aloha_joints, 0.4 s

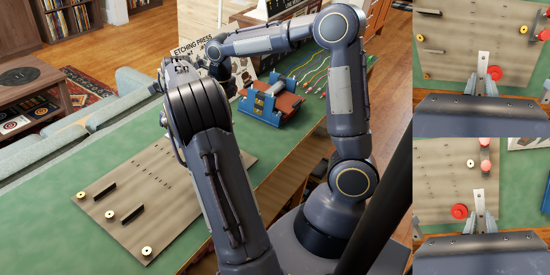R joints -15 26 -14 88 -15 68 8, 492 -231 179, 0 0 -100, 0 -100 0, 19. L joints -38 48 -4 69 -14 75 40, 492 -61 179, 0 0 -100, 0 -100 0, 19. Torso joints 530. Base. Camera -9 443 773, 49 -60 -64, -77 -64 1
[-0.664, 0.843, -0.075, 1.209, -0.238, 1.304, 0.700, 0.18, -0.259, 0.451, -0.245, 1.541, -0.262, 1.185, 0.134, 0.18, 0.530, 0.000, 0.000, 0.000]

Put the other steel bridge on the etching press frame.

[-0.665, 0.844, -0.075, 1.206, -0.238, 1.306, 0.701, 0.00, -0.257, 0.449, -0.245, 1.541, -0.261, 1.186, 0.132, 0.00, 0.530, 0.000, -0.014, 0.000]
